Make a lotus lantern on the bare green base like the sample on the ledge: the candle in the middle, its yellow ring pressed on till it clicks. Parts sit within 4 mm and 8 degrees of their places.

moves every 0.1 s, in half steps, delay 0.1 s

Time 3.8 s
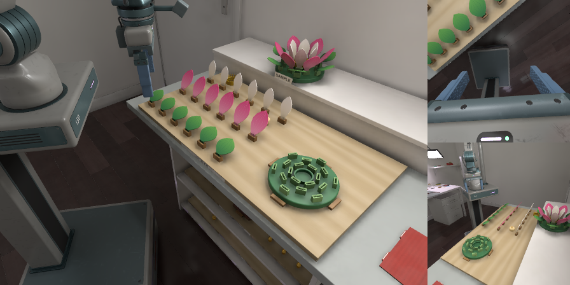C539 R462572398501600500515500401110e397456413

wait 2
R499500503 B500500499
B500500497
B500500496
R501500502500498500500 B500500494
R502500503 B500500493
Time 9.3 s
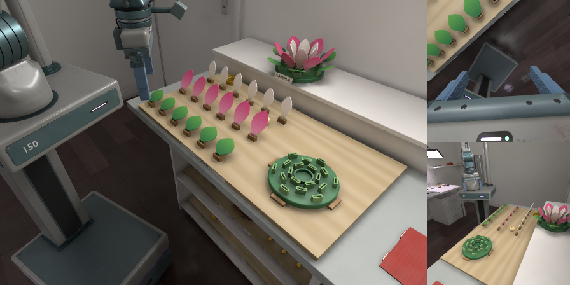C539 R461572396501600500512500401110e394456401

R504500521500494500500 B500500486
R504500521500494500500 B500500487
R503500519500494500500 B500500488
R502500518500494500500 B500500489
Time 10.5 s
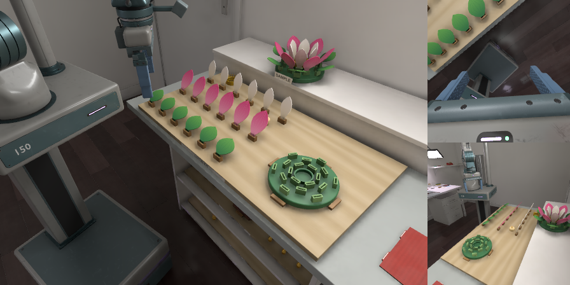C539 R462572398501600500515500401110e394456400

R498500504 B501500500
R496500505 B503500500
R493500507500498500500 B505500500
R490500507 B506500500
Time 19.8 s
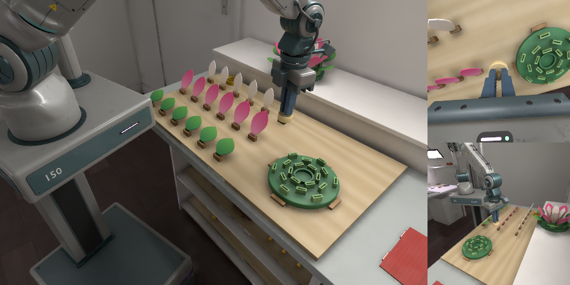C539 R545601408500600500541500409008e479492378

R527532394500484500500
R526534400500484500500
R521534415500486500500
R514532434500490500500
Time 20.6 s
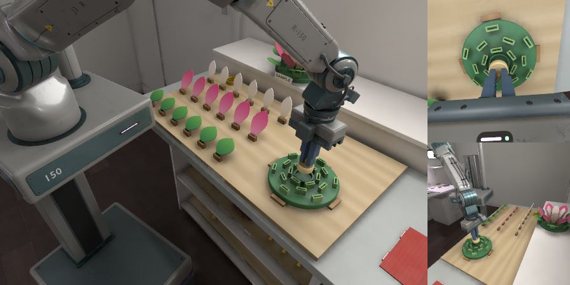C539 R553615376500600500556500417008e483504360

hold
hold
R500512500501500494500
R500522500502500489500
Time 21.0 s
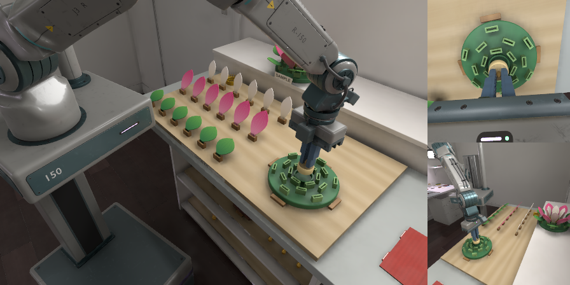C539 R553615377500600500556500417008e483505361

R499524498503500491500
R499520498
R499518498
R500516500
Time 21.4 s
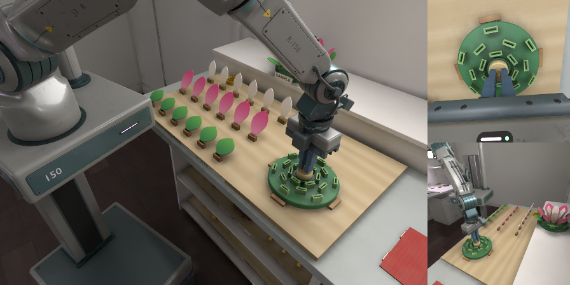C539 R553620376505600502556499417008e483506359

R500510500
R500504500
hold
hold
R500502500500500500514
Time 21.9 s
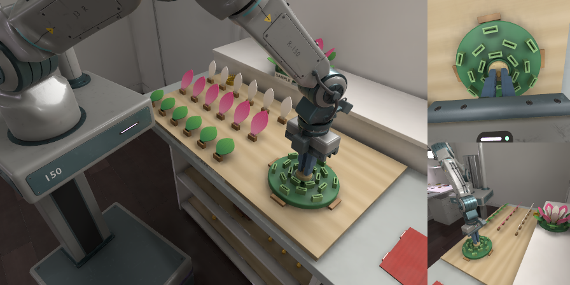C539 R553621376505600502556499417008e484506360

hold
hold
hold
R497488499
R497472499
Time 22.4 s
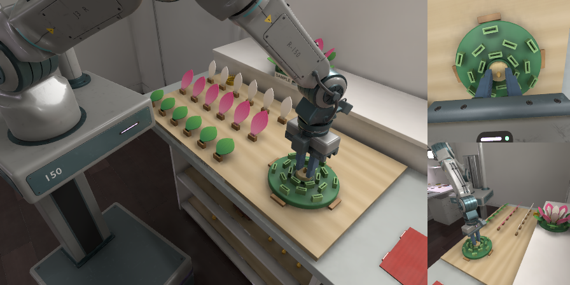C539 R553621377505600502556499417022e484507360

R496452501
R495436503
R491430520500500500540
R484432549
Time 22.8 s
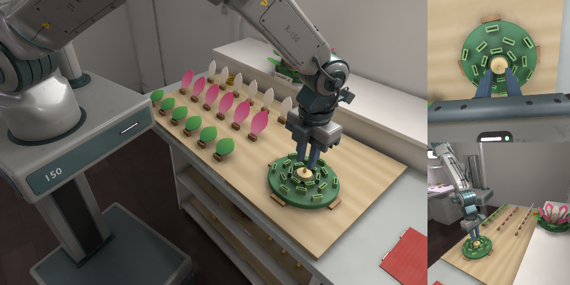C539 R552611377506600502556498417023e479498360

R475448576
R472472597498500501500
R469492606
R469498611499500503500
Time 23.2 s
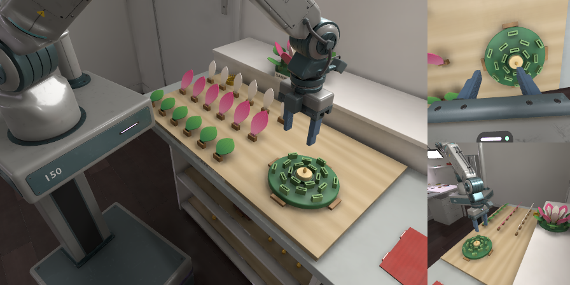C539 R547602393505600501556498417062e477491370

R468498609
R468498609e502496554
R469498611
R469498611
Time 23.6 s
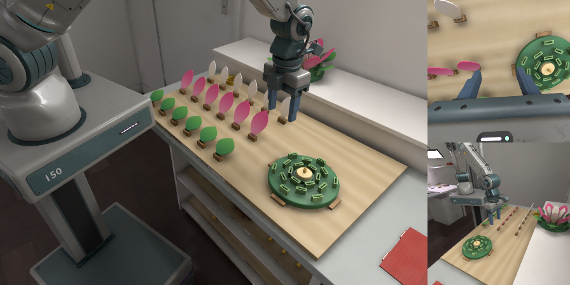C539 R540602416504600501556499417062e477490382

R469498611
R468498609499500503500
R468498609
R469498611
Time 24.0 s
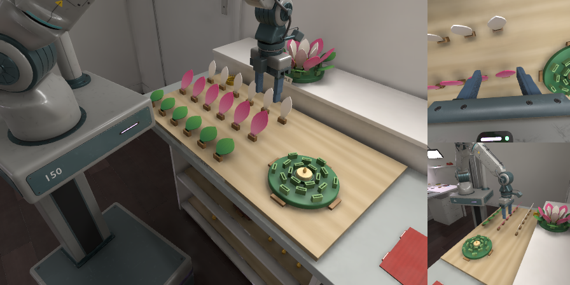C539 R534601439503600501556499417062e477491396

R469498611
R471498610
R470500608
R468498609498500501500
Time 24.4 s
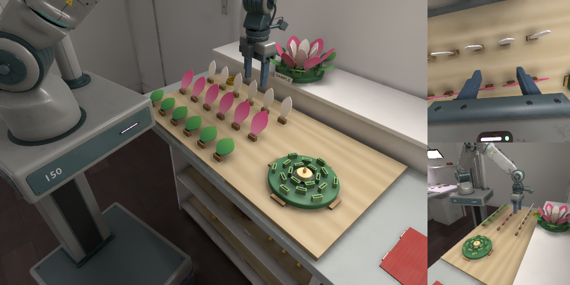C539 R528601459502600501556499417062e476493406

R467498610
R469498611
R469498611
R469498611
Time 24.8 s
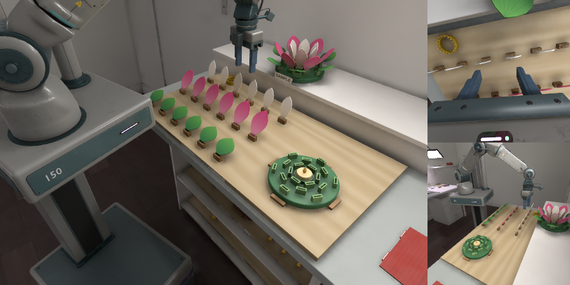C539 R521601484502600500556499417062e474501424

R467504607501498502500
R471516602
R476540585
R483572559500500500500
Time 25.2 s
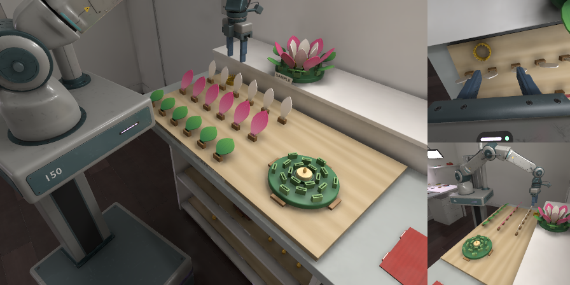C539 R515602504500600500556500417062e472509435

R490584533
R496574512
R499546503
R500520500
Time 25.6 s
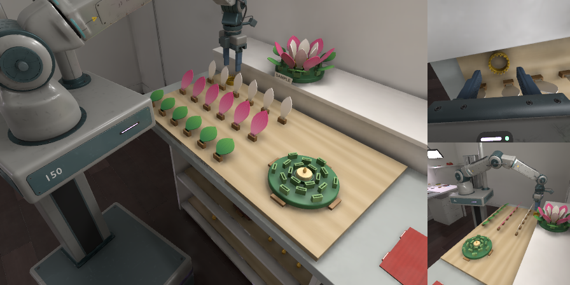C539 R513617512500600499556499417062e472521444

R500504500
hold
hold
hold
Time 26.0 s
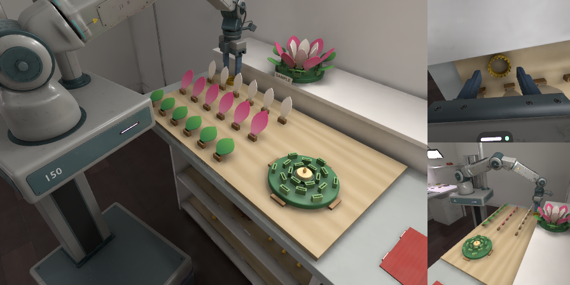C539 R513619512500600500556500417062e472523444

R499512498
R499526498
R499536498
R500536500
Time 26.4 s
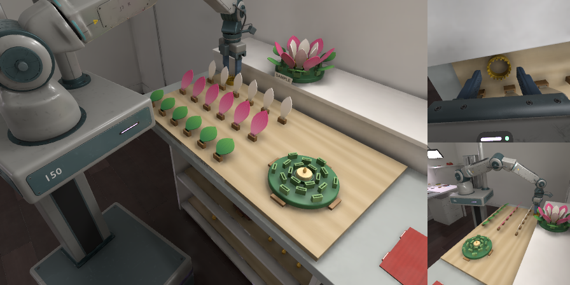C539 R513623512500600500556500417062e472524444

R500530500
R500520500
R499510498
hold
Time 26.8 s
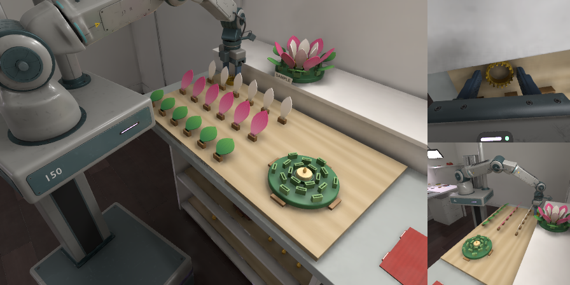C539 R513629512500600500556500417062e473528445

R502500499
R502500499500500500478
R500500500
hold
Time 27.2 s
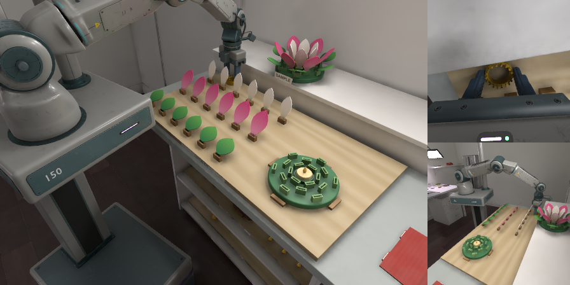C539 R513629512500600500556500417048e473529445

hold
hold
hold
R500480500500500500490e506492491
R500456500e504476488
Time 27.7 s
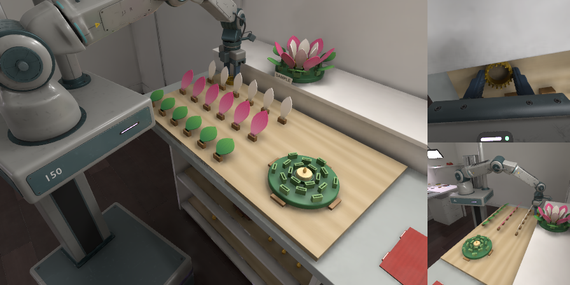C539 R513628512500600500556500417048e473528445

R501426497e497454485
R500408493
R503394486
R507392478499498503500
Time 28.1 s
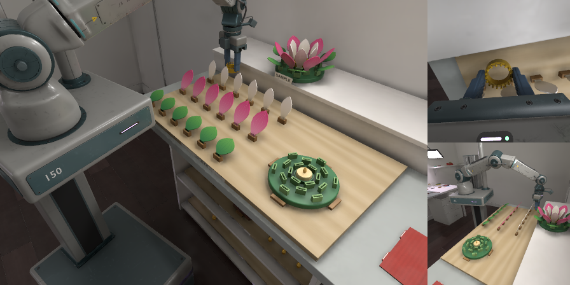C539 R513613511501600500556500417048e473520442

R512408459
R518432440500498500500
R523468418500498500500
R528494403
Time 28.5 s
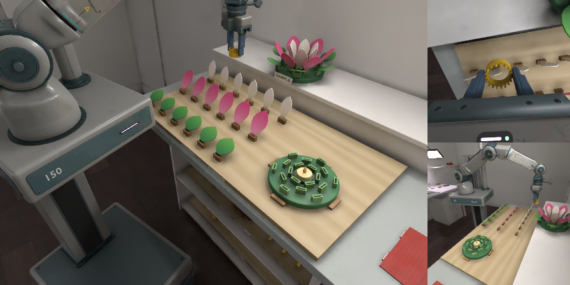C539 R517595500500600500558500419048e472504431

R531510394499498503500
R532512391
R531512389500498500500
R529512390
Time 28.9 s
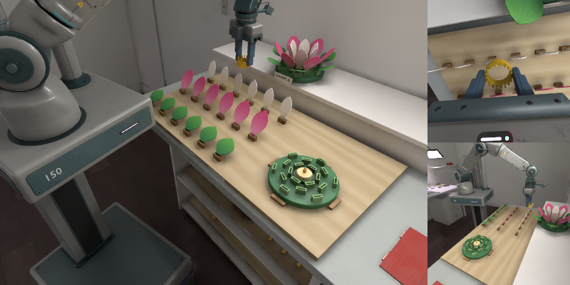C539 R522598480500600500559500419048e475499420

R532512391500498500500
R532512391498498501500
R532512391498498501500
R530512392500498500500
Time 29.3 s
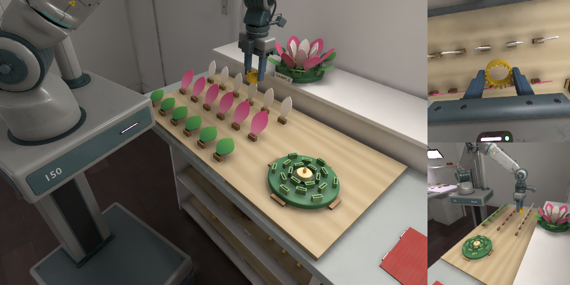C539 R529600458500600500560500420048e477494407

R529512390500498500500e510496431
R532510391500498500500
R532512391
R532512391500498500500
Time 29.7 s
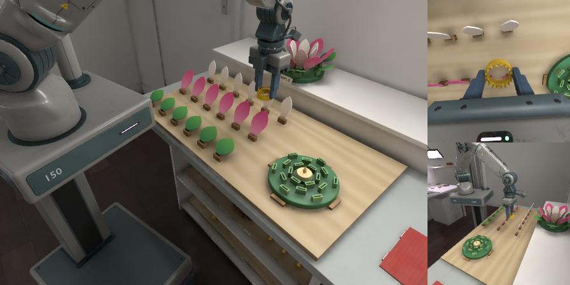C539 R536603435500600500561500421048e479493393

R529514390498496501500
R530512392
R532512391500498500500
R532512391
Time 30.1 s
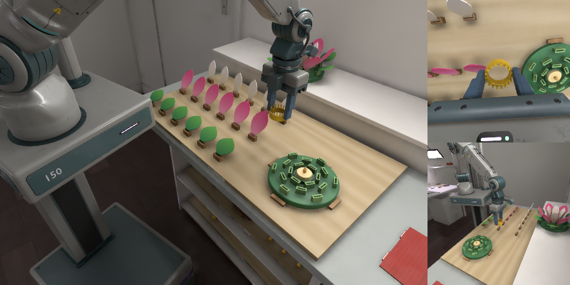C539 R542605413500600500563500422048e480494381

R532512391500498500500
R531512394
R529516395500498500500
R527520399500498500500
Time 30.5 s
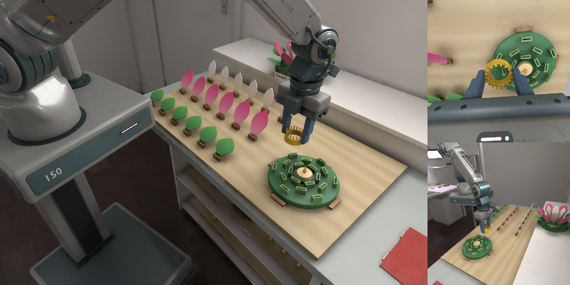C539 R549609388500600500564500423048e481499366

R522530424
R514538452
R506534480
R503524493
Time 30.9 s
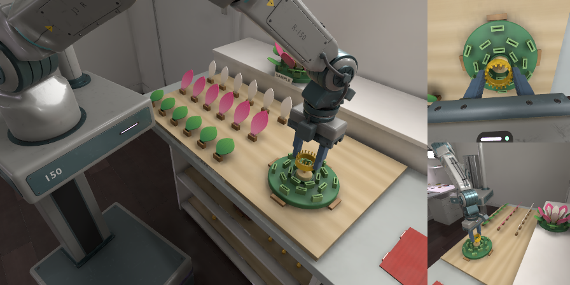C539 R553615376499600500564500423048e483505360

R500512500
hold
hold
hold
hold
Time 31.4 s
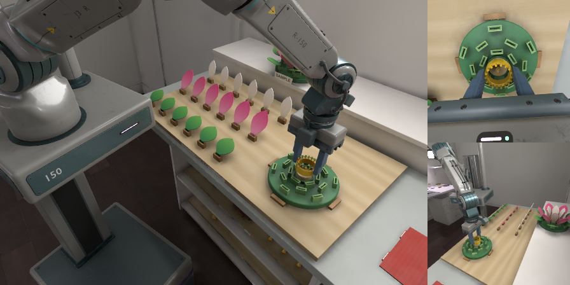C539 R553617376500600500564500423048e484506360

R498510501
R498520501500498500500
R498524501
R500520500
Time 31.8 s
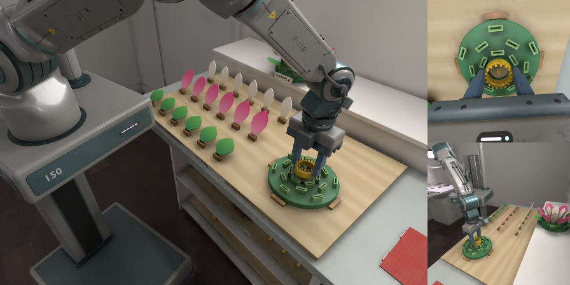C539 R553620377500600500565500424048e485508360

R500516500
R500516500
R500518500
R500522500
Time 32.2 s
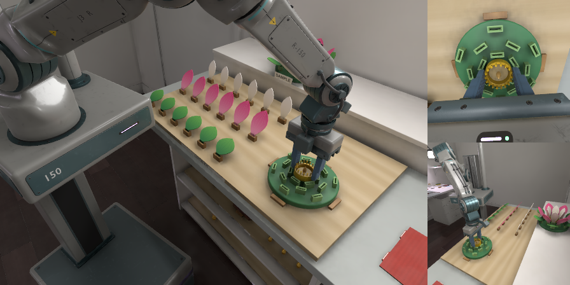C539 R553622377500600500565499424048e485509361

R500526500
R500526500
hold
R499522498
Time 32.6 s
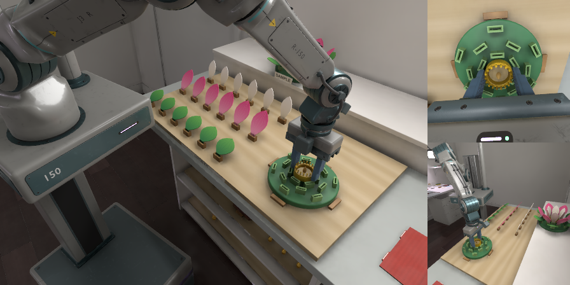C539 R553622377500600500565500424048e486510361

R499512498
R499504498
R499496498
R500490500
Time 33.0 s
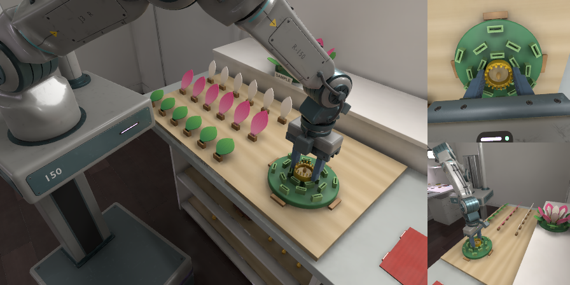C539 R553622377500600500565500424048e485509361

hold
R500492500
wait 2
R500500500
R500504500
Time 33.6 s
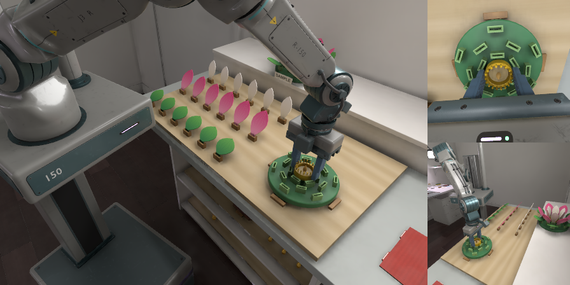C539 R553621377500600500565500424048e485509361

hold
R500500500500500500510
hold
hold
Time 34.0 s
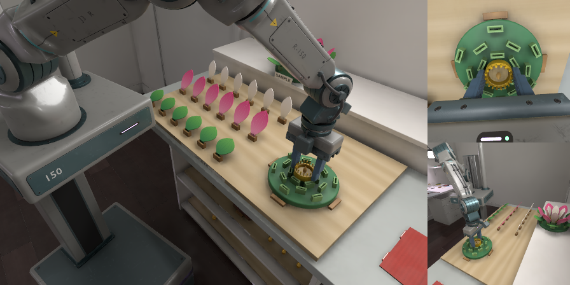C539 R553622377500600500565500424058e485509361

hold
R499498498
R499482498
R500462500
R498446501e483470492
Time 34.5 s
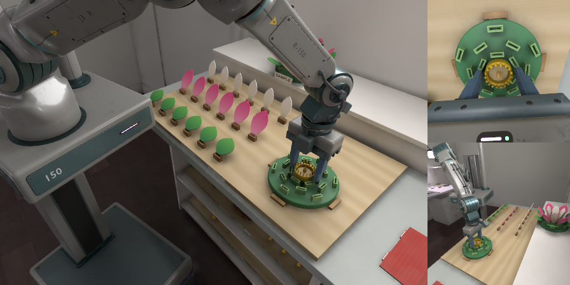C539 R553621376500600500565500424058e485508361

R493440504
R479436511
R458440523498500501507
R431466540
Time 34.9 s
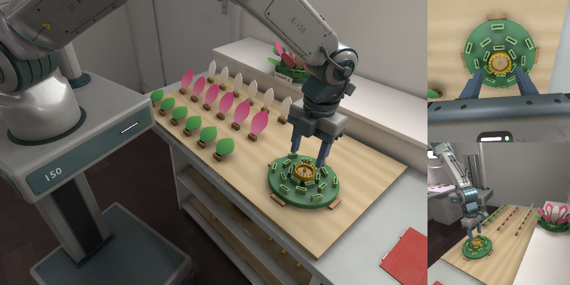C539 R551609377500600500565500424058e481500360

R411496551499502503500
R403518556499502503500
R401522557498500504500
R400524558
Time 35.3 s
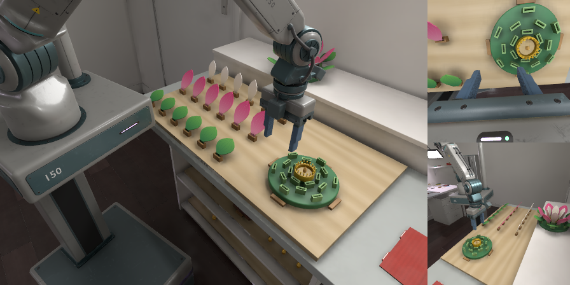C539 R535606387499600499564500423065e473489365

R401524557
R403524553499500503500
R413524550
R437528536499500503500
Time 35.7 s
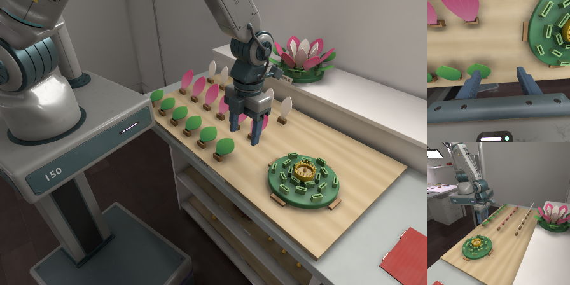C539 R512612400497600497565500424065e469482376

R464528518
R485520507
hold
hold
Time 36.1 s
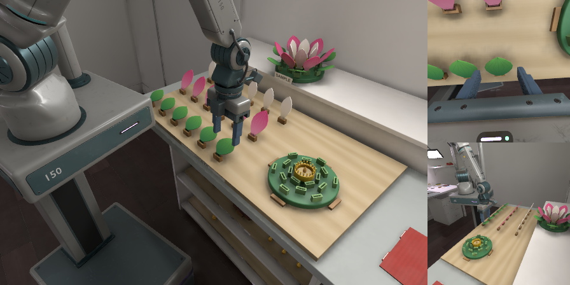C539 R505616404496600497565500424065e470482379

hold
R502512499
R502524499
R499532498
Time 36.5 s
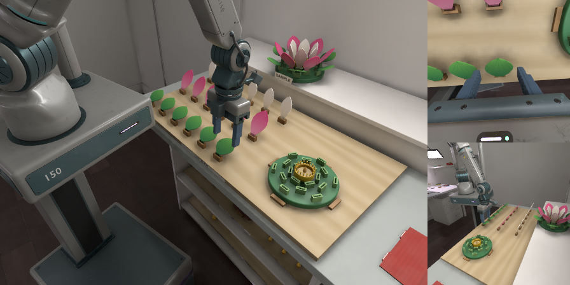C539 R505618404496600497565500424065e471483379

R499532498
R499526498
R500518500
R500508500
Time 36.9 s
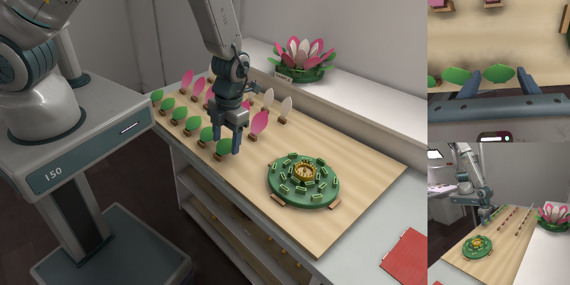C539 R505624404496600497565500424065e474487381

hold
R500500500
R500500500500500500496
hold
R500500500500500500496
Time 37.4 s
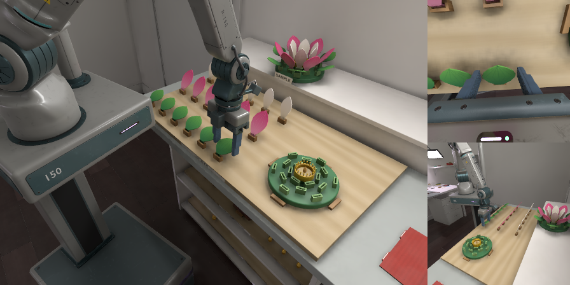C539 R505625404496600497565500424061e475488381

hold
R500500500500500500496
hold
R500500500500500500496
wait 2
R500482500
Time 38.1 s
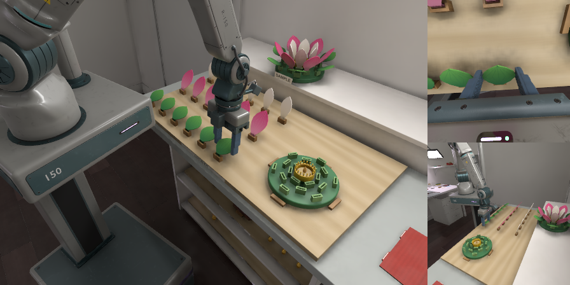C539 R505625404496600497564500424057e475488381

R503462501
R507442500
R516432499502502499500
R540430495
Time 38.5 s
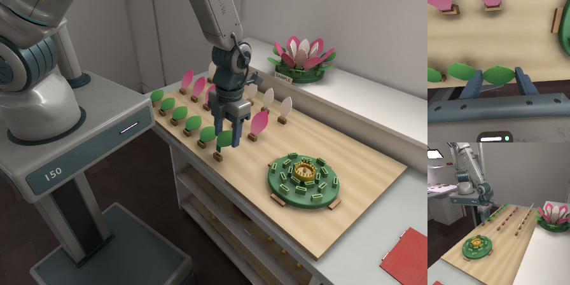C539 R507614404497600497564500423057e469482378

R567438490503500498500e488494463
R590460484
R605482482503500498500
R611494483
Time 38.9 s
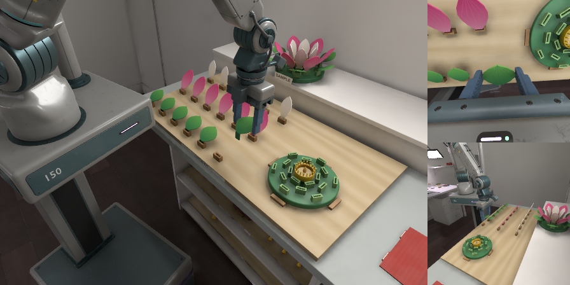C539 R521605401498600499564501423057e468482373

R612494482502500496500
R611494480501500494500
R609494481501500494500
R609494481502500496500
